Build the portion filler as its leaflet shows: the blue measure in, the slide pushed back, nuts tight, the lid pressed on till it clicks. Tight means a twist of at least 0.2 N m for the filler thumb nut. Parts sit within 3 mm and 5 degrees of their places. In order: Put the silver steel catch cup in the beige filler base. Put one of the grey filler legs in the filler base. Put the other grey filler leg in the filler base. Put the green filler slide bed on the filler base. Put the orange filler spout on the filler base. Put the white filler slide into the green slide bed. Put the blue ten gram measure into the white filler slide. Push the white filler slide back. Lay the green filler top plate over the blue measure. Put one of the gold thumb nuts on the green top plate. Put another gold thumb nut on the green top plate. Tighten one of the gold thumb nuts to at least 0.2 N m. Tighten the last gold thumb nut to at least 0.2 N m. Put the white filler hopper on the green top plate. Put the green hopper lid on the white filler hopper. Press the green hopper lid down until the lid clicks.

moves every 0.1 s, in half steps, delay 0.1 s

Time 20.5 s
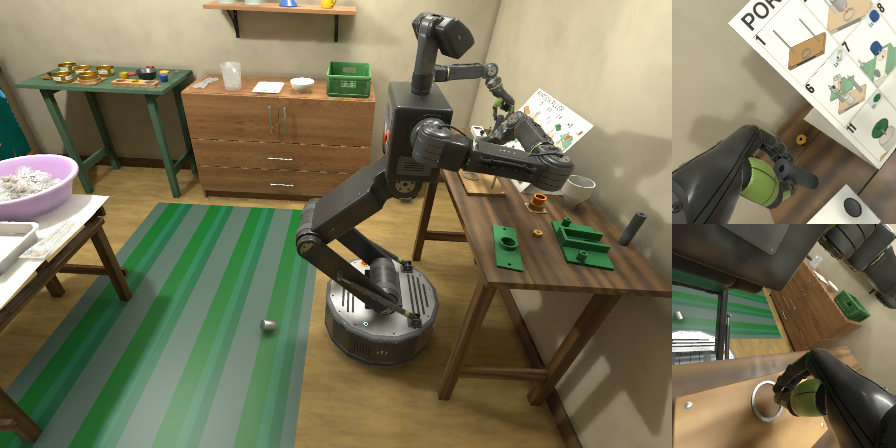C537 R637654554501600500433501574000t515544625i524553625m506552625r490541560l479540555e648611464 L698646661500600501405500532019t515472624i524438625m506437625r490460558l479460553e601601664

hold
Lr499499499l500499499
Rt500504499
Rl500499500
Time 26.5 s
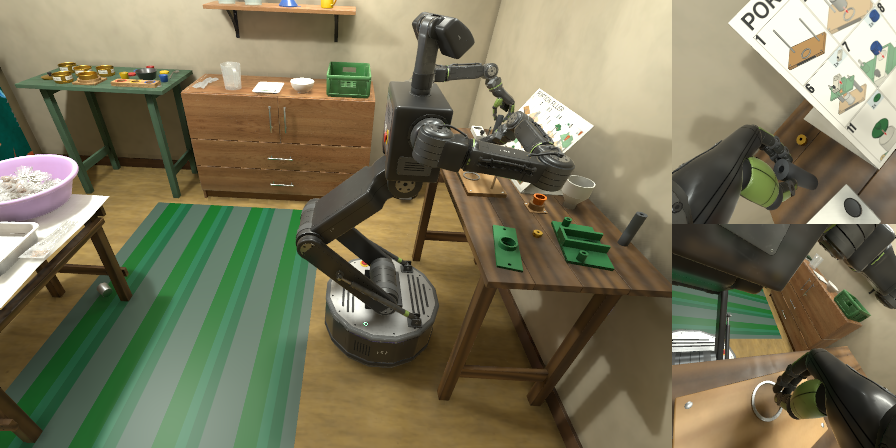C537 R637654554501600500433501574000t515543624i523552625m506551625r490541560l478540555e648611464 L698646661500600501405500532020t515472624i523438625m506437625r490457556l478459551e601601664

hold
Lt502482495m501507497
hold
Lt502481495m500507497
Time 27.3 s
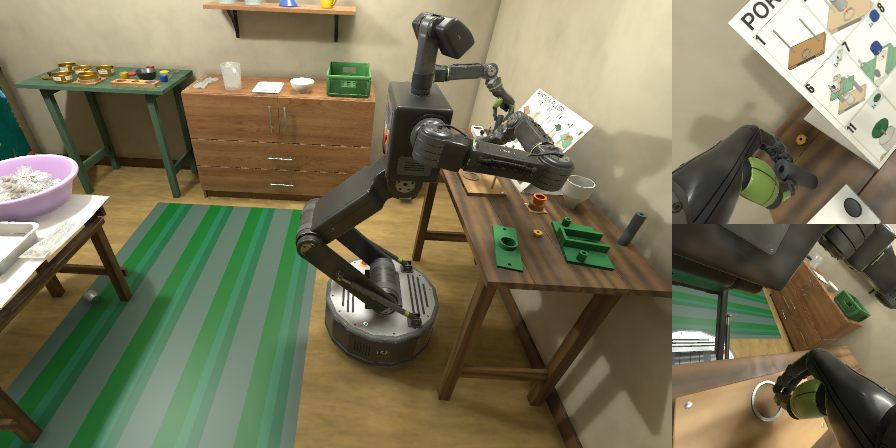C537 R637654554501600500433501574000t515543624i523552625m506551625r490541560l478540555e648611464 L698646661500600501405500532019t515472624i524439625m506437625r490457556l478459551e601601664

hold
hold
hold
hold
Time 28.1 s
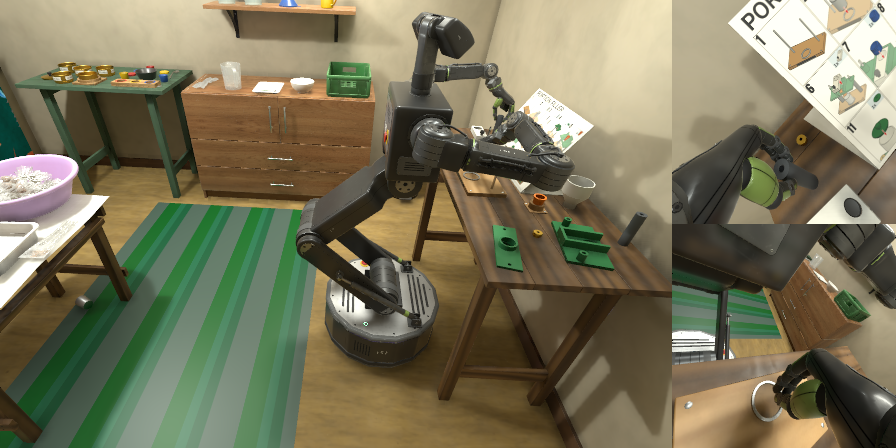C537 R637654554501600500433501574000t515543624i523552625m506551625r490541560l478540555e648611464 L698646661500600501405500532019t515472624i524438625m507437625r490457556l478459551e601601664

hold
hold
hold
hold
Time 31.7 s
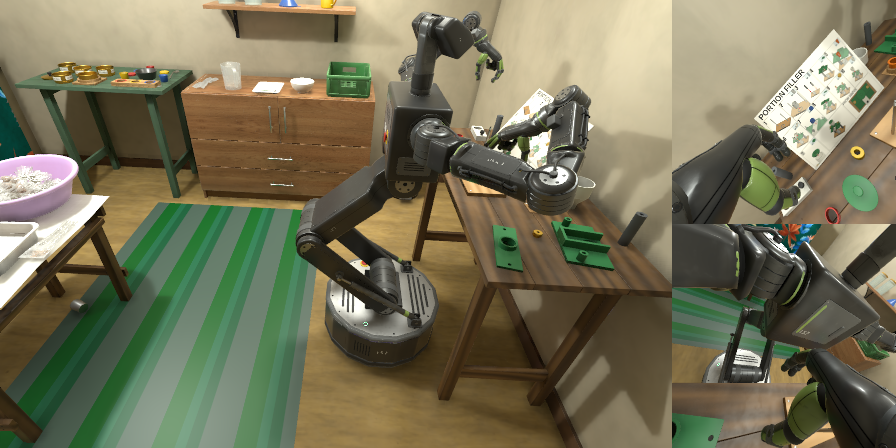C537 R629618489501600500416501555080t515499624i524594625m507594625r490540566l479539559e622598418 L659595636500600502405500531043t515482624i524425625m507424625r490460566l478461559e586598667

hold
hold
L491504499500508500500t500506500i500493500m499494500
L477512501500520500500t500518500i500482500m499482500
L460524505500534500500t500517500i500483500m500483500
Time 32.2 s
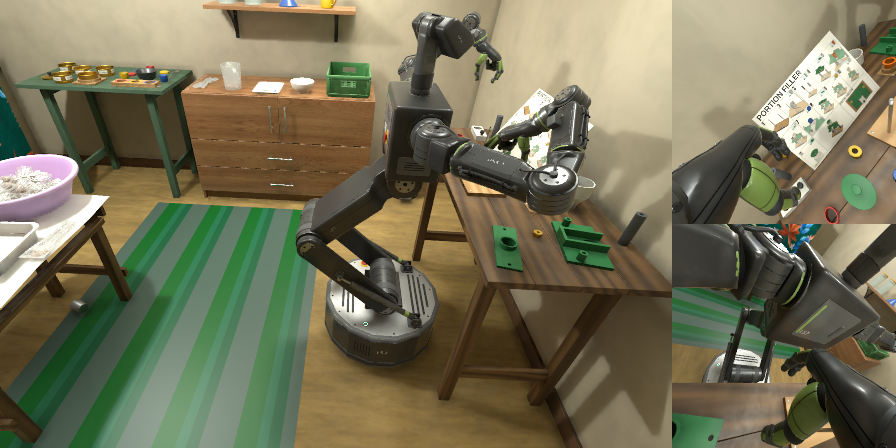C537 R629618489501600500416501555080t515499624i524594625m507594625r490540566l479539559e622598418 L657597636500600502408500538058t515489624i524416626m506417625r490460566l478461559e584599667

L445536506500546500500
L435544507500556500500e442530498
L429546509498560501500e444532496
L429546509498562501500e452530495
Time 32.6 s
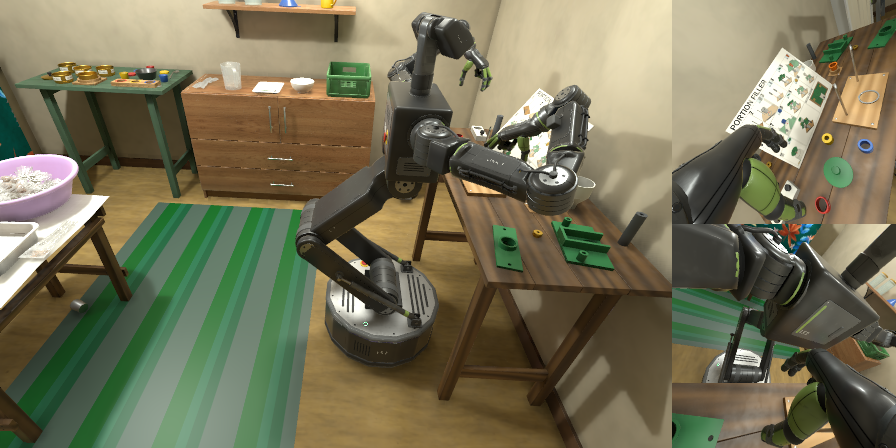C537 R628618489501600500416501555080t515499624i524594625m507594625r490540566l479539559e622599418 L643606638500600501429499571079t515500624i524406625m507406625r490460566l478461559e572605668

L429546509500564500500
L429548509500564500500
L429548509501562502500
L427548510501564502500
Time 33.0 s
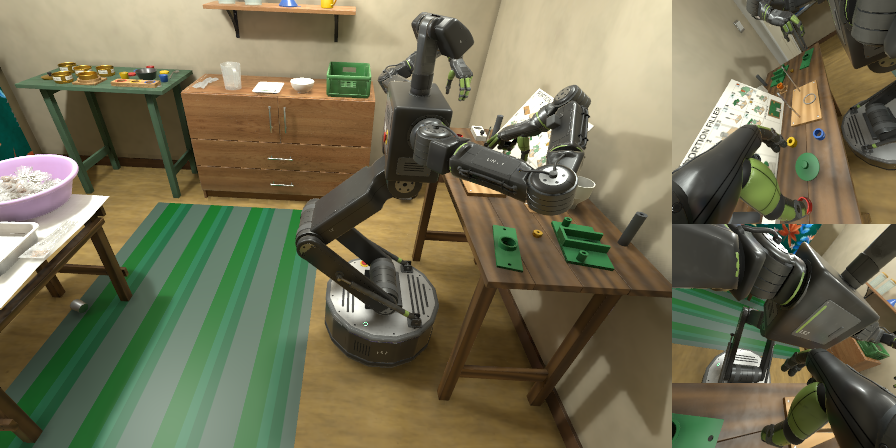C537 R628618489501600500416501555080t515499624i524594625m507594625r490540566l479539559e622599418 L628617641501600501470500595079t515501624i524406625m507406625r490460566l478461559e562609666

L429548509501564502500e463504491
L429548509501562502500e456490489
L429548509501562502500e449476487
L433544508500560500500e453466486
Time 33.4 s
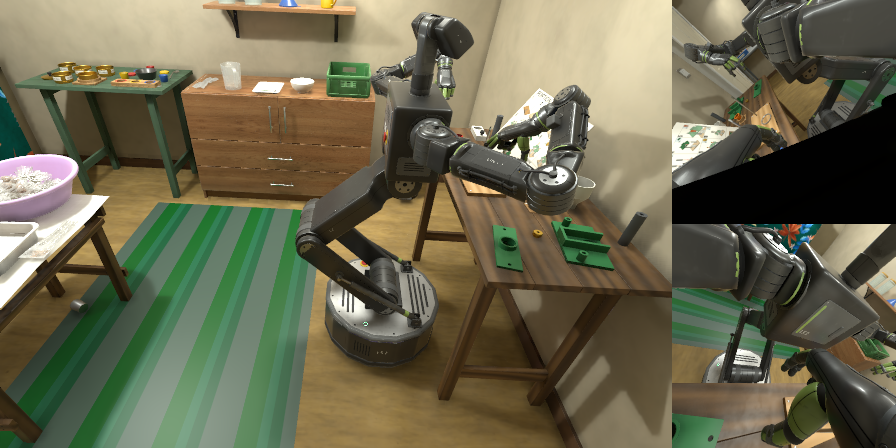C537 R628618489501600500416501555080t515499624i524594625m507594625r490540566l479539559e622599418 L612628644500600500517500598079t515501624i524406625m507406625r490460566l478461559e552608664

L443538506500552500500e458458487
L458528506501538502500e471462489
L473518503501526502500e480474492
L487508500500514500500e494482496
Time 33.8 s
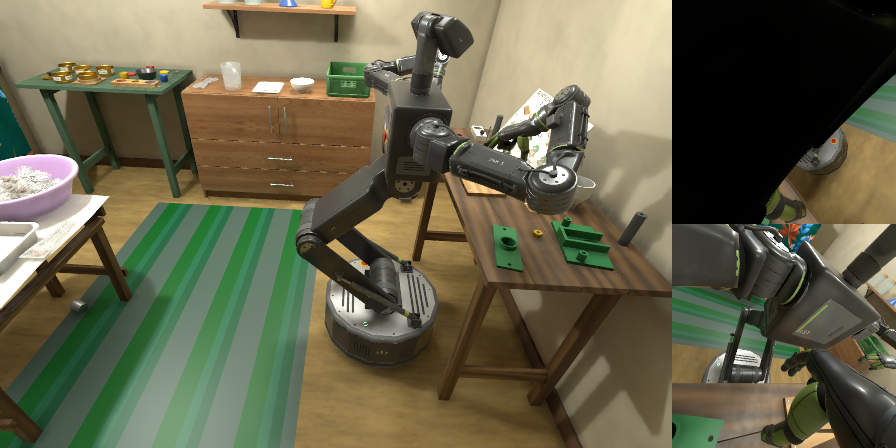C537 R628618489501600500416501555080t515499624i524594625m507594625r490540566l479539559e622598418 L602635645500600500547500588079t515501624i524406625m507406625r490460566l478461559e545601661

Le497496499
hold
hold
hold
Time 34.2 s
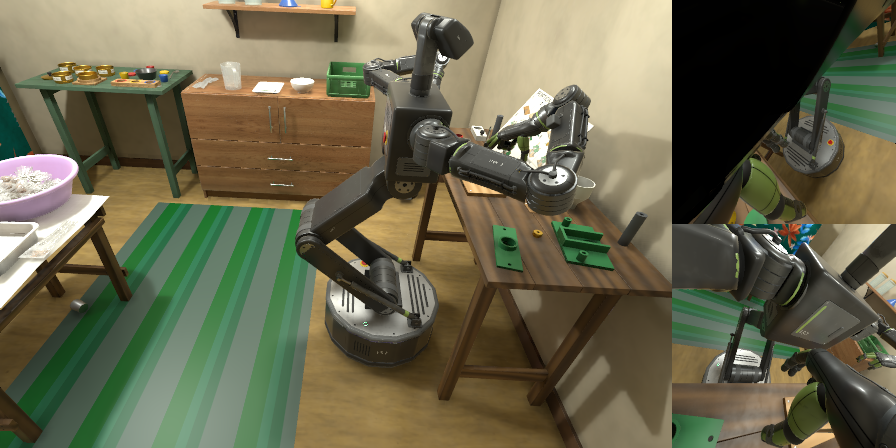C537 R628618489501600500416501555080t515499624i524594625m507594625r490540566l479539559e622599418 L601635645500600500548500588079t515501624i524406625m507406625r490460566l478461559e545600661

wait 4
L504498499
hold
hold
hold
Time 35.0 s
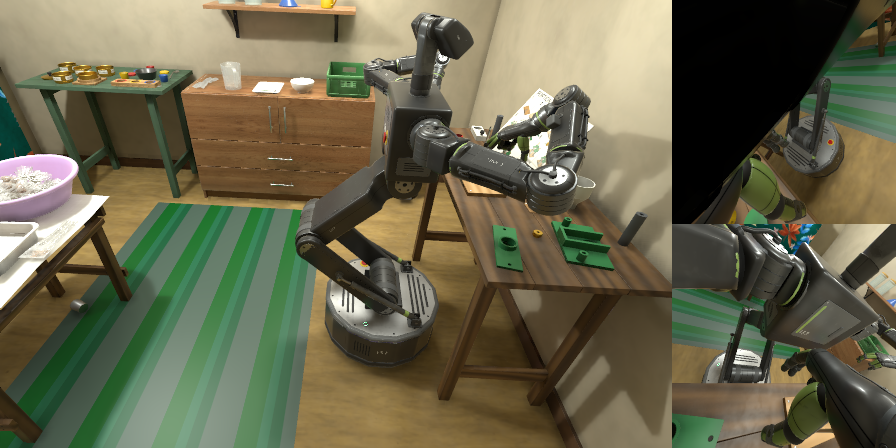C537 R628618489501600500416501555080t515499624i524594625m507594625r490540566l479539559e622599418 L602635645500600500548500588079t515501624i524406625m507406625r490460566l478461559e546600661

B498500500
B492500500
B483500500
B473500500
B465500500
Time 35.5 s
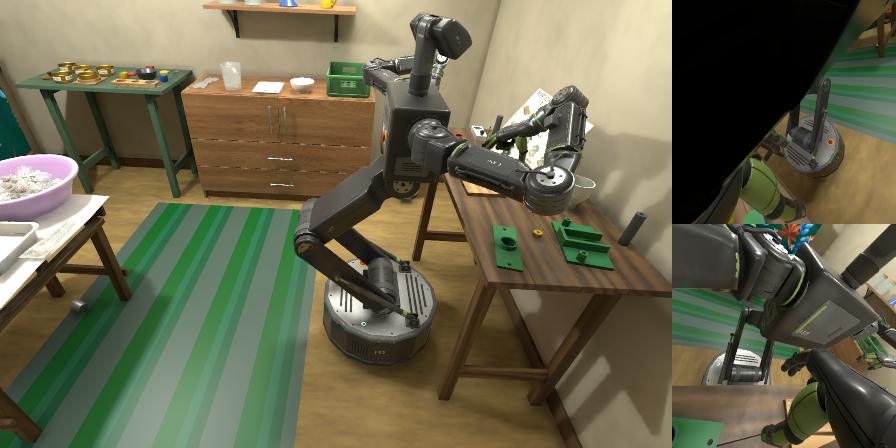C537 R624618489500600500416500555080t515499624i524594625m507594625r490540566l479539559e615599418 L598636646499600500548500588079t515501624i524406625m507406625r490460566l478461559e539600662

B457500500
B450500499
B445500499
B441500500
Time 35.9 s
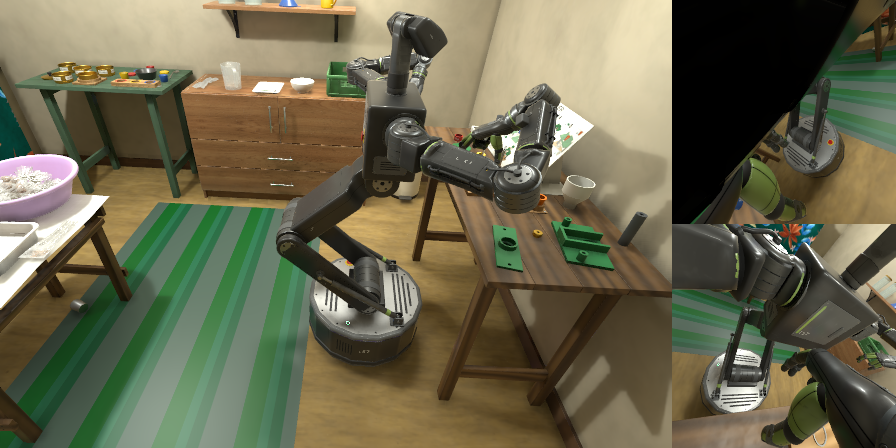C537 R604618490501600500417501555080t515499624i524594625m507594625r490540566l479539559e594599419 L578635647500600500548500588079t515501624i524406625m507406625r490460566l478461559e518600663

B438500500
B436500500
B435500500
B434500500
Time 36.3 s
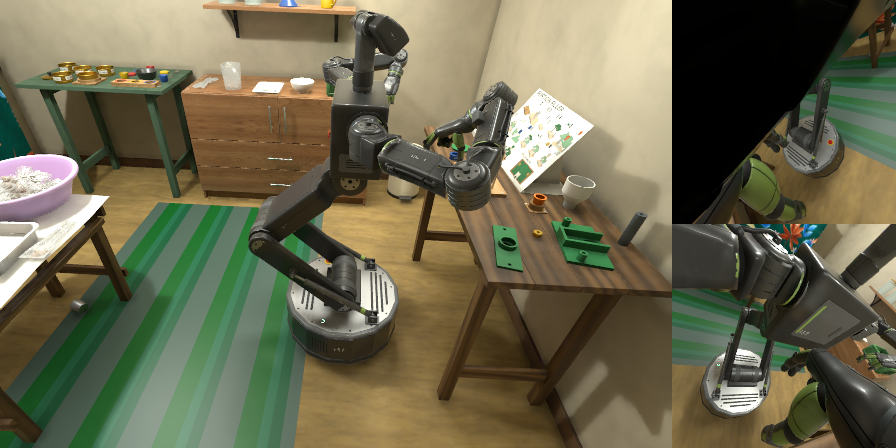C537 R578618492500600500417500555080t515499624i524594625m507594625r490540566l479539559e566599421 L552635648499600500548500588079t515501624i524406625m507406625r490460566l478461559e490600664

B437500499
B440500499
B445500500
B452500500
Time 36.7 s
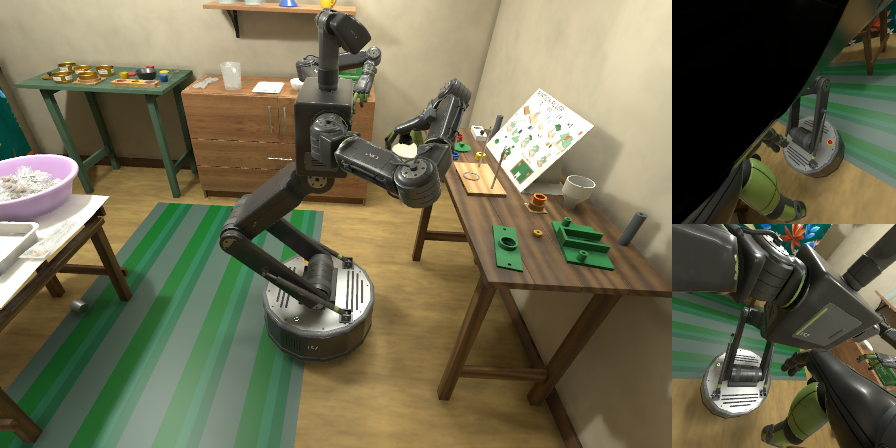C537 R549617493501600500417501555080t515499624i524594625m507594625r490540566l479539559e539598422 L523635649500600500548500588079t515501624i524406625m507406625r490460566l478461559e462600665

B459500500
B466500500
B474500500
B482500500
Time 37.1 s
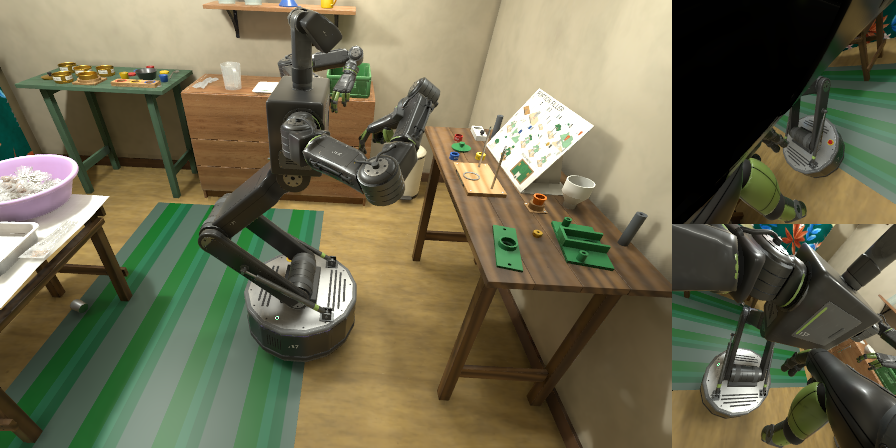C537 R531617494501600500417501555080t515499624i524594625m507594625r490540566l479539559e524598423 L505635650500600500548500588079t515501624i524406625m507406625r490460566l478461559e447600666

B492500500
B498500498
B500500496
B500500492
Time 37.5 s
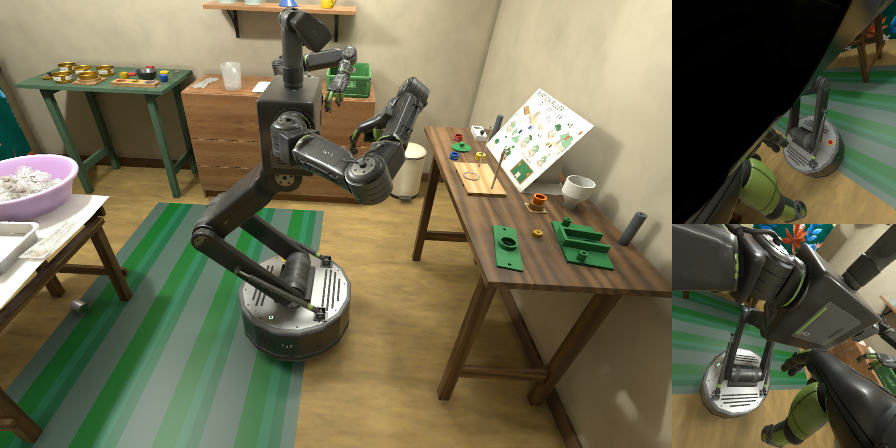C537 R529618494500600500417501555080t515499624i524594625m507594625r490540566l479539559e521598423 L504635650500600500548500587079t515501624i524406625m507406625r490460566l478461559e446600667

B500500488
B500500484
B500500481
B500500477
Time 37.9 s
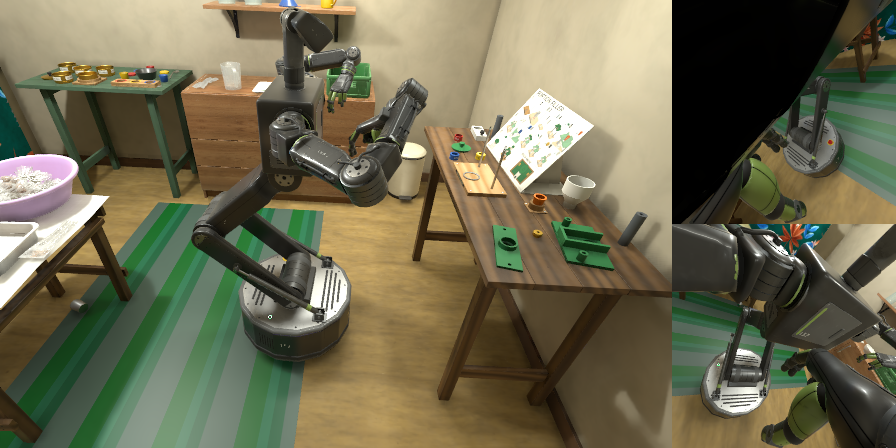C537 R527617492501600500419501559080t515499624i524594625m507594625r490540566l479539559e515598420 L508635649500600500552500586079t515501624i524406625m507406625r490460566l478461559e451600667

B500500473
B500500469
B500500466
B500500463
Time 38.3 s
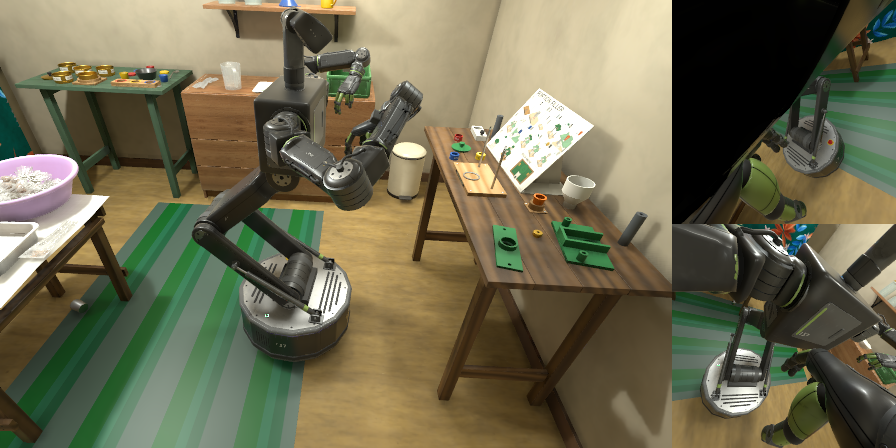C537 R523617486501600500424501565080t515499624i524594625m507594625r490540566l479539559e504598416 L517635645500600500559500581079t515501624i524406625m507406625r490460566l478461559e463600668

B500500459
B500500455
B500500452
B500500449
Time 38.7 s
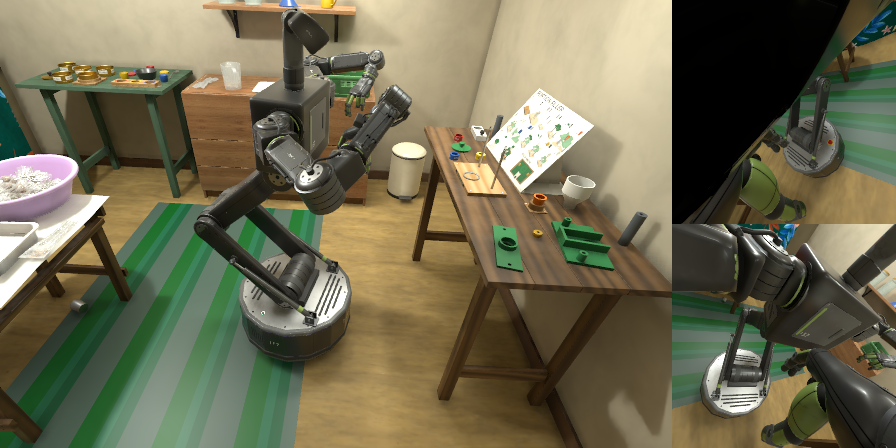C537 R515617479500600499433501575080t515499624i524594625m507594625r490540566l479539559e487598412 L530635637500600500569500572079t515501624i524406625m507406625r490460566l478461559e480600667

B500500446
B500500444
B499500440
B499500437
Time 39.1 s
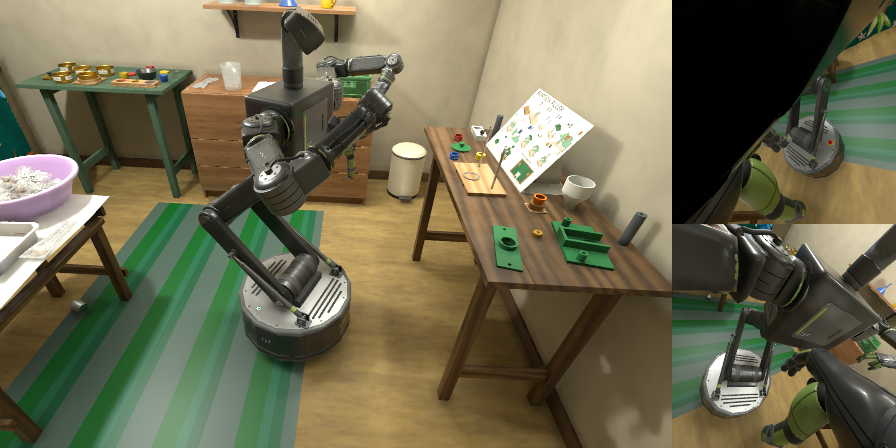C537 R505617473500600499447501585080t515499624i524594625m507594625r490540566l479539559e465599410 L545635626500600500580500560079t515501624i524406625m507406625r490460566l478461559e502600662

B500500435
B501500433
B501500430
B500500428
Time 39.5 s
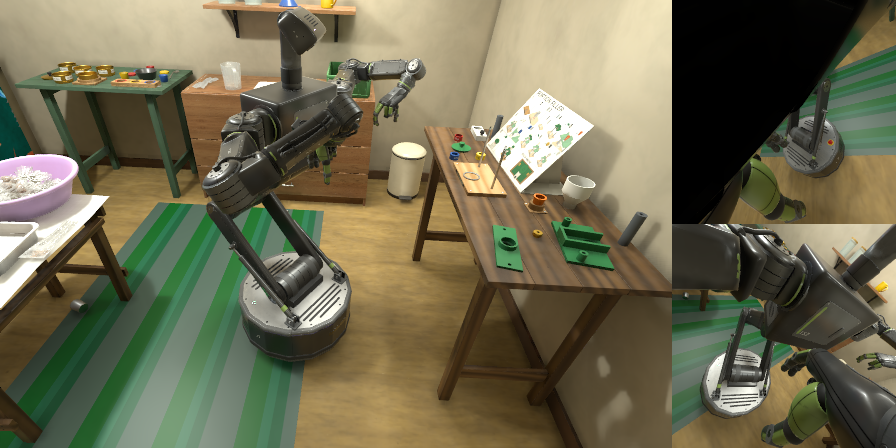C537 R490617465500600499465501594080t515499624i524594625m507594625r490540566l479539559e438599412 L561635607500600500590500543079t515501624i524406625m507406625r490460566l478461559e527600651

B500500426
B500500424
B500500422
B500500421
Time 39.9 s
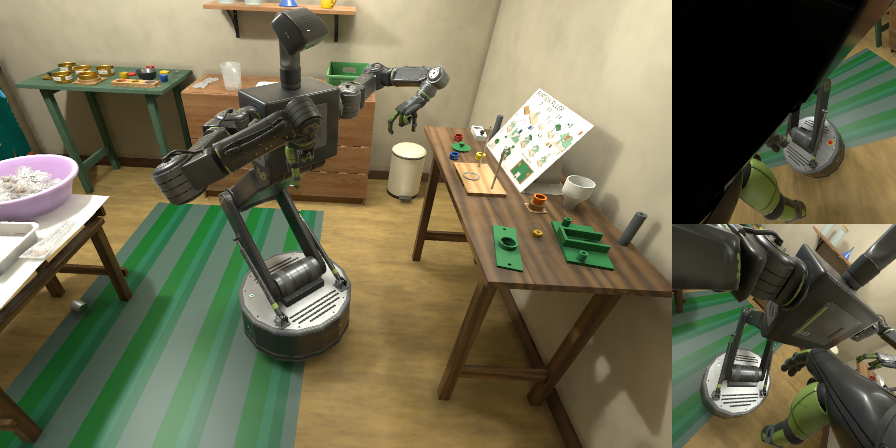C537 R472617461500600499487501599080t515499624i524594625m507594625r490540566l479539559e410599422 L573635583500600500598500521079t515501624i524406625m507406625r490460566l478461559e551600634

B500500419
B500500417
B500500416
B500500415
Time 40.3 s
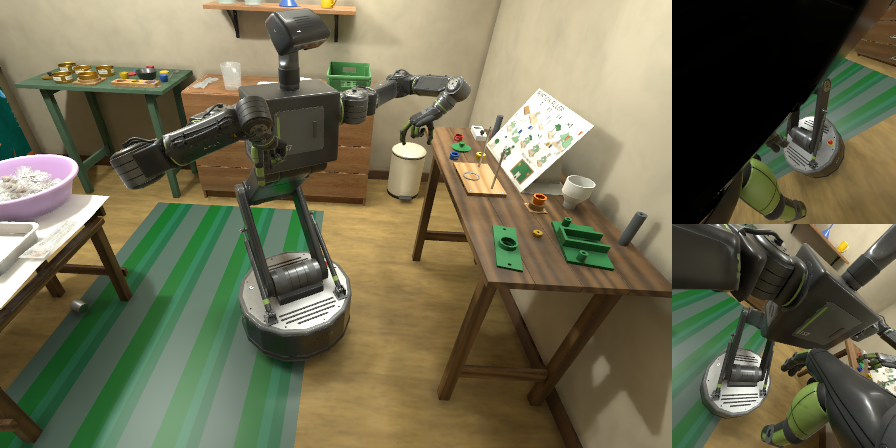C537 R453617461500600499512501599080t515499624i524594625m507594625r490540566l479539559e382599439 L581635555500600500600500496079t515501624i524406625m507406625r490460566l478461559e572600609

B500500415
L496500499 B500500414
B500500413
B500500412
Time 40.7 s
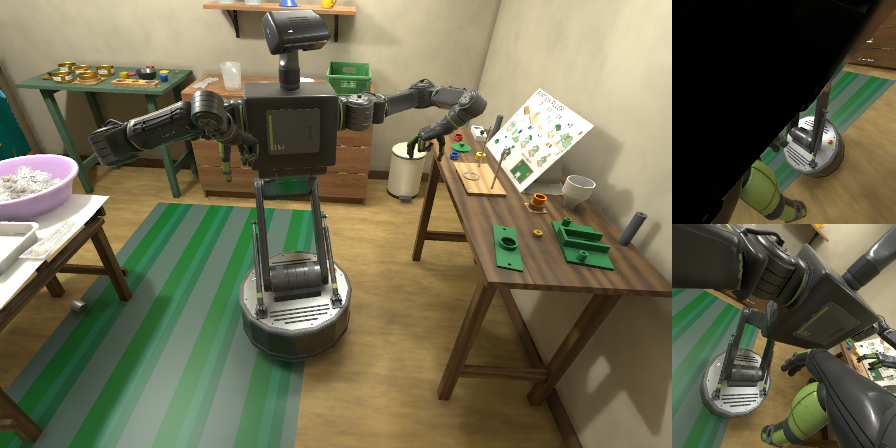C537 R431617468500600499540501591080t515499624i524594625m507594625r490540566l479539559e358599465 L580635520500600500594500467079t515501624i524406625m507406625r490460566l478461559e587600578

B500500413
B500500413
B500500412
B500500413
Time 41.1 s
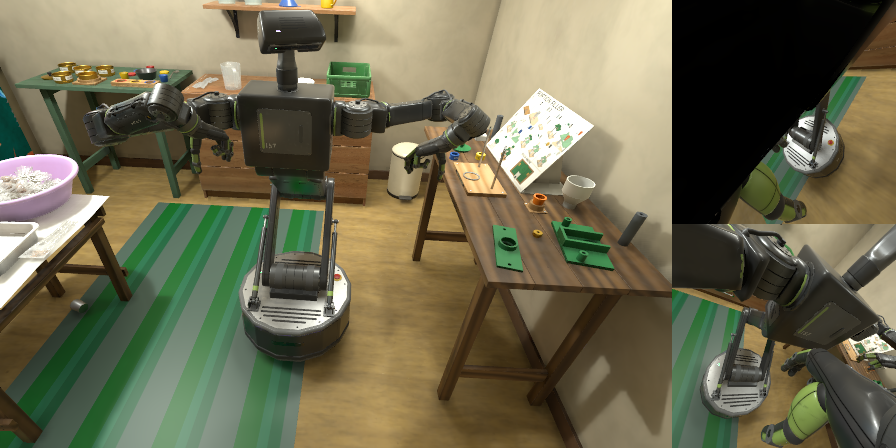C537 R415617478500600499561501580080t515499624i524594625m507594625r490540566l479539559e342599495 L573635494500600500584500446079t515501624i524406625m507406625r490460566l478461559e593600545

B500500413
B500500414
B500500414
B500500415
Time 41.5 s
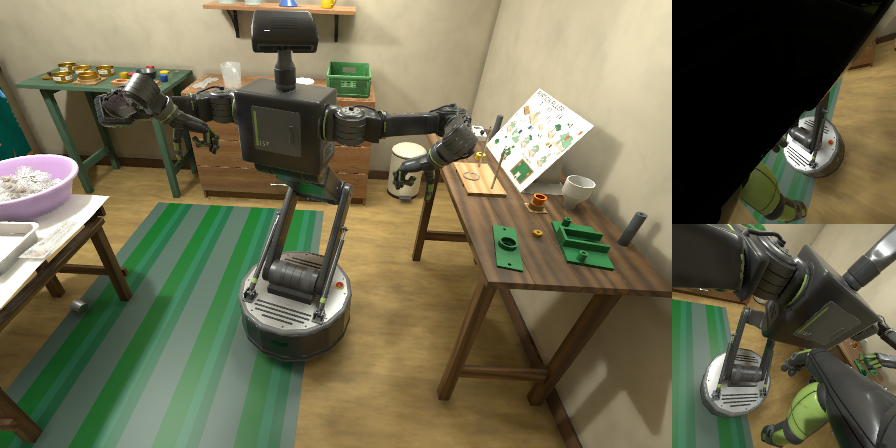C537 R399617495500600499581501558080t515499624i524594625m507594625r490540566l479539559e335599529 L554635464500600500565500424079t515501624i524406625m507406625r490460566l478461559e590600511

B500499416
B500499418
B500500419
B500501421
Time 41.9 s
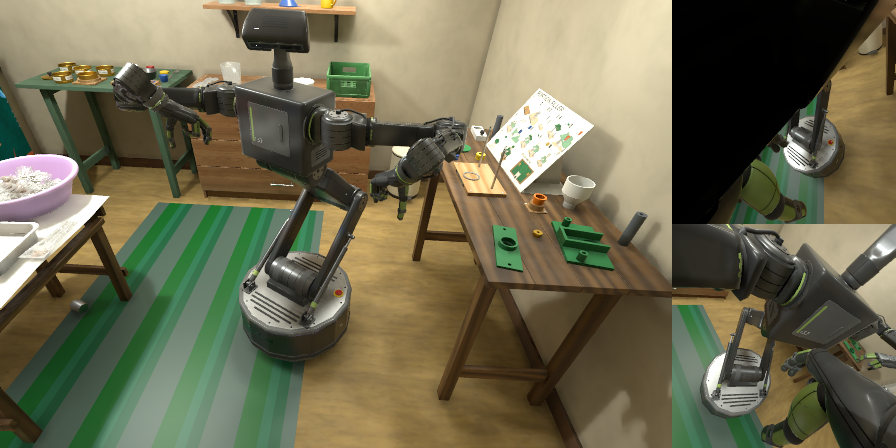C537 R391617511499600500592501539080t515499624i524594625m507594625r490540566l479539559e336599560 L535635446500600500546500411079t515501624i524406625m507406625r490460566l478461559e578600480

B500501423
B500500426
B500500427
B500500429
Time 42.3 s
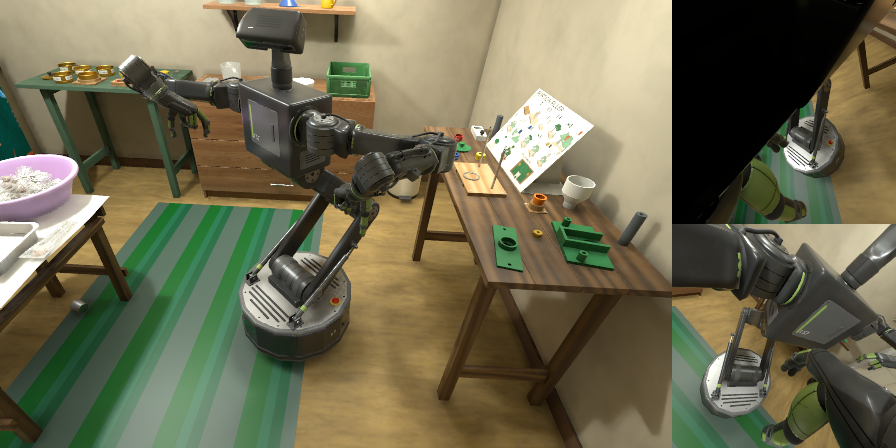C537 R386617528499600500599501517080t515499624i524594625m507594625r490540566l479539559e344599589 L512635432500600500525500403079t515501624i524406625m507406625r490460566l478461559e561600455

B500500431
B500500434
B500500436
B500500439
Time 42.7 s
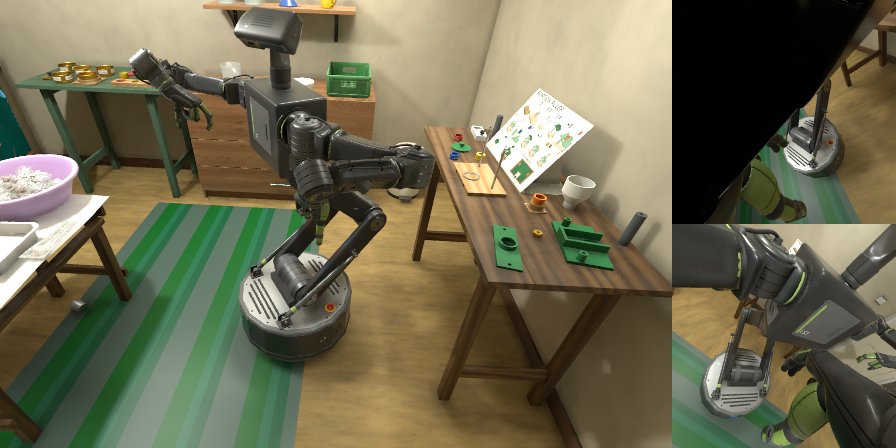C537 R386617545499600500600501496080t515499624i524594625m507594625r490540566l479539559e356599612 L489635425500600500504500400079t515501624i524406625m507406625r490460566l478461559e542600437

B500500442
B500500445
B500500448
B500500451
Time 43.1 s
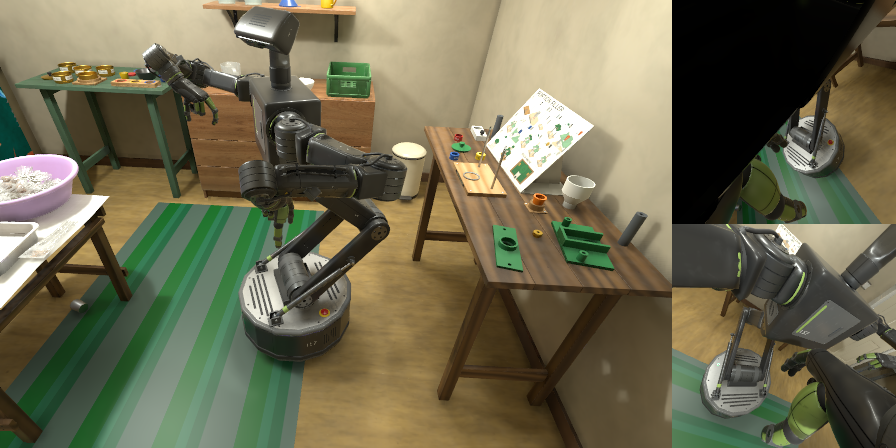C537 R388617559499600500598501478080t515499624i524594625m507594625r490540566l479539559e370599629 L469635422500600500486500401079t515501624i524406625m507406625r490460566l478461559e524600425

B500500454
B500500457
B500500461
B500500464
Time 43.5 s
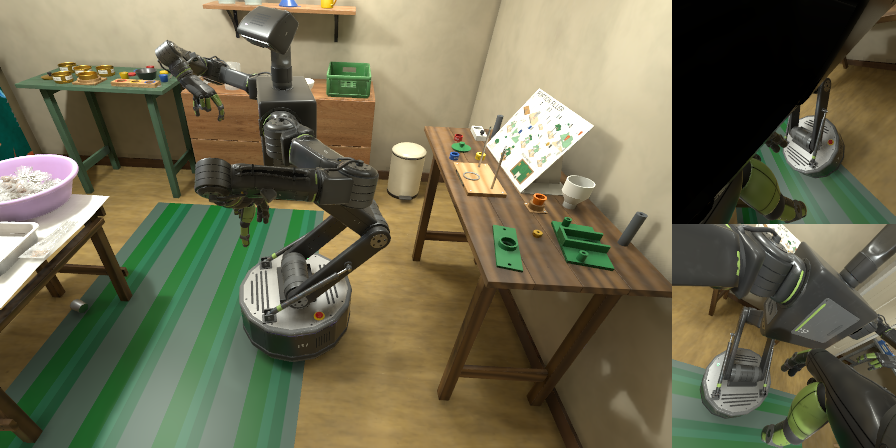C537 R391617570499600500593501464080t515499624i524594625m507594625r490540566l479539559e382599640 L450635423500600500472500404079t515501624i524406625m507406625r490460566l478461559e507600418

B500500468
B500500472
B500500475
B500500478
